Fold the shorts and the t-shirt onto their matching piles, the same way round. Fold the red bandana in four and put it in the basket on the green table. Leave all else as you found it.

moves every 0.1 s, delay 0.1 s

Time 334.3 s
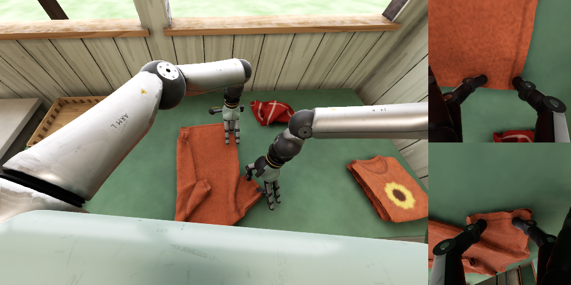C557 R541660303476596483559500419036t500472645i523600631m500525646r477602630e620556293 L519661373500600500491500600035t500528645i523400632m500474646r477397629e473560320 E505557

R500501498t500504500m500495500 L499501497t500496500
Rt500504500m500495500 L499501497t500496500m500504500
Rt500504500m500495500 L499502496t500496501
R500502499t500504500m500495500 Lt500496501m500503501
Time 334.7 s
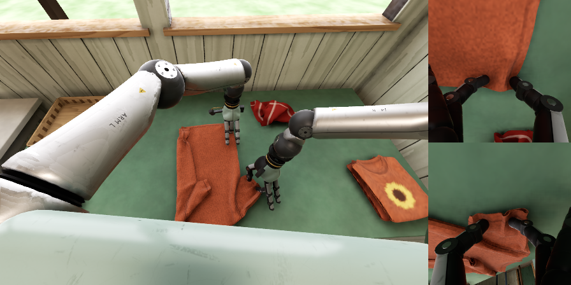C557 R541660302476596483559500419027t500475644i523600632m500520646r477602630e620556293 L519661372500600500491500600028t500523645i523401632m500478646r477397629e473560321 E505557

Rm500495500 L498501496t500496500m500503501
Rt500504500m500495500 Lt500495500m500503501
Rm500495500 L499502497t500494500m500504501
Rt500504501m500495500 L499502496500500501500m500504500
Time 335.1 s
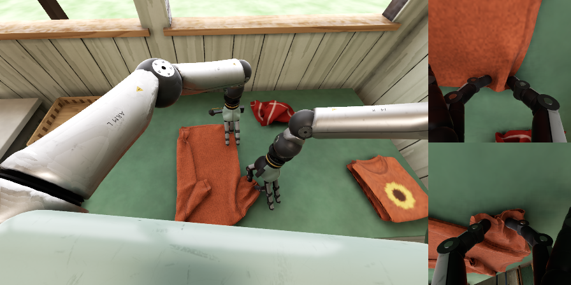C557 R541660303476596483559500419020t500478644i523600632m500516647r477602630e620556293 L519661371500600500491500600022t500520645i523401632m500481646r477397629e472560321 E505557

Rm500495500 Lt500495500m500505500
Rt500504501m500495500 L499502497t500495500m500505500
Rt500505500m500495500 L498502497t500495500
R500502498t500505500m500495500 L498502496t500495500m500504501
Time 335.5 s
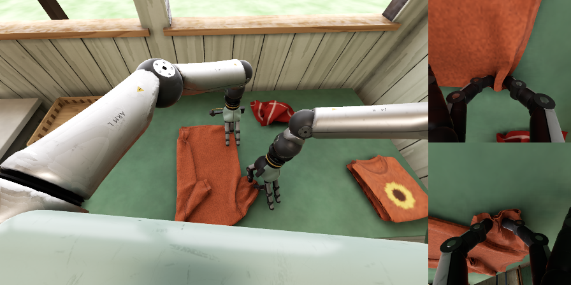C557 R541660303476596483559500419011t500481645i523600632m500510647r477602630e620556293 L519661370499600500491500600010t500514645i523401632m500486646r477397629e472560321 E505557

Rt500505500m500495500 Lt500495500m500504501
R500501498t500505500m500495500 Lt500495500m500504501
Rt500505500m500495500 Lt500495500m500504500
Rt500505500m500495500 L499502499t500494500m500501500
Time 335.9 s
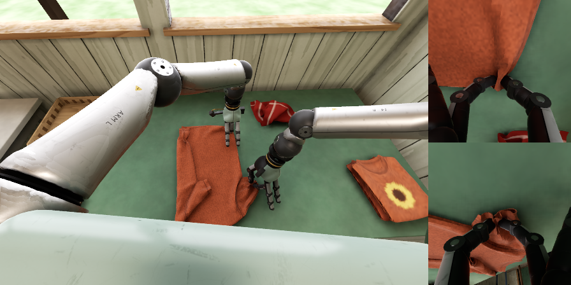C557 R541660303476596483559500419002t500485645i523600632m500505647r477602630e620556293 L519661370499600500491500600003t500510645i523401632m500489647r477397629e471559321 E505557

R499502499t500502500m500497499 Lt500494500
Rt500512495i500501499m500481490r500499501 Lt500494497m500508497r500501501
Rt500522489i500498501m500467478r500496503 L498502498t500484491i500500499m500525488r500505504
R500502498t500529483i500495504m500459468r500493506 Lt500475484i500503502m500538476r500506505
R500502498i500494505r500493506 Lt500472482i500505504m500541472r500506505
